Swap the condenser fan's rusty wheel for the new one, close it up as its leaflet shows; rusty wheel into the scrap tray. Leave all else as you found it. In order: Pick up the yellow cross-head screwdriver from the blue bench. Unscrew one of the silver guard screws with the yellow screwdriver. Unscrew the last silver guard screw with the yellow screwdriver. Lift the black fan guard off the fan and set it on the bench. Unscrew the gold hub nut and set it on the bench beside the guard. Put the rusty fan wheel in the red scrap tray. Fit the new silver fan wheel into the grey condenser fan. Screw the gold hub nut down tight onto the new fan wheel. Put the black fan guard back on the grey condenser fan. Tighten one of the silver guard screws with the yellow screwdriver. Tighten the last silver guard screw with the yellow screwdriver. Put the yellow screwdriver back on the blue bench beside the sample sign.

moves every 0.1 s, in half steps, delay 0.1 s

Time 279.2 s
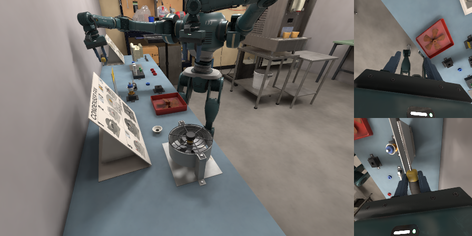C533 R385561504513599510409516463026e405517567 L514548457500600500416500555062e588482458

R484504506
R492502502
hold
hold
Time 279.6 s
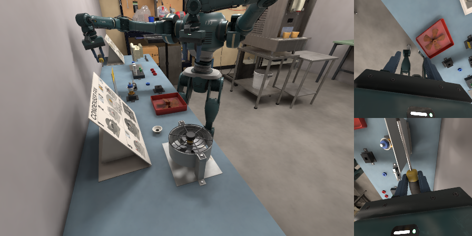C533 R381561505512599512410515459026e405517567 L514548457500600500416500555062e588482458

hold
R494528500e500500502
R486558502
R486584504
R490596502
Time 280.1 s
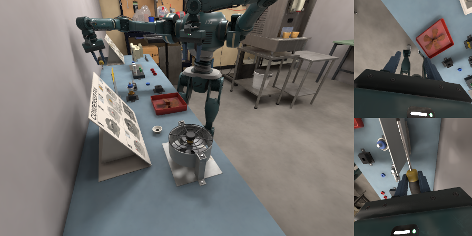C533 R380567505512599512410515459026e405518567 L514547457500600500416500555062e588482458

R494600500
R498602500
R500602500
R500602500500500500500
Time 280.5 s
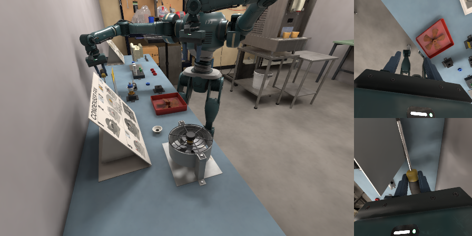C533 R379588505512599512410516459026e405523566 L514548457500600500416500555062e588482458

R500602500
R500600500e503530474
R500586502e503524474
R500564500
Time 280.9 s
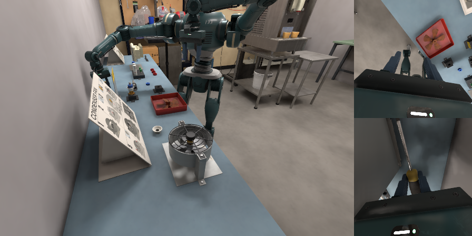C533 R379610506512599512410516459026e405530561 L514548457500600500416500555062e588482458

R500542500
R500524500
R500514500
R500510500
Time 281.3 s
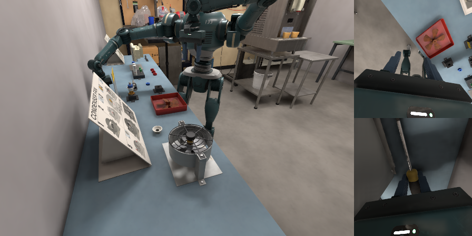C533 R378620506512599512410516459026e406533558 L514548457500600500416500555062e588481458

R500506500
R500504500
hold
hold
R500504500500500500516
